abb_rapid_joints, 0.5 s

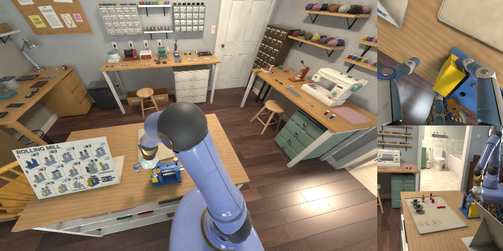R joints -44 25 -6 121 27 28 105, 360 299 116, 0 22 -98, 2 -98 -22, 77, tips 0 -54 146, 39 20 148, -38 18 147. Torso joints 578. Base. Camera 20 138 784, 69 -12 -72, -17 -98 0
MoveAbsJ [-44.3,24.9,-6.1,121.2,26.6,28.3,104.6], vmax, fine, tool0;
g_MoveTo 77.1;
Set_thumb [0.0,-53.5,146.1];
Set_index [38.7,20.1,147.7];
Set_middle [-38.4,18.4,147.0];
Set_torso [578.3];
Set_base [0.0,0.0,0.0];

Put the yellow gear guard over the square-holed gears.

MoveAbsJ [-44.3,24.9,-6.1,121.3,26.7,28.2,104.5], vmax, fine, tool0;
g_MoveTo 99.9;
Set_thumb [0.0,-54.1,146.1];
Set_index [54.4,28.4,147.7];
Set_middle [-53.4,26.5,147.0];
